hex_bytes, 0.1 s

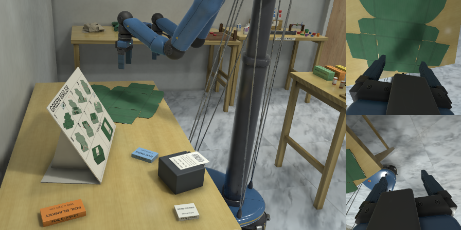R -73 541 2103, 0 100 0, 15 0 99, 94. L -213 484 1675, 0 100 0, 22 0 98, 94. Base. Camera 671, 3 41 91, 100 -6 0

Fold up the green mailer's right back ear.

8A06F68387F98148046CF7AD7A68778047FF9AF000800800800
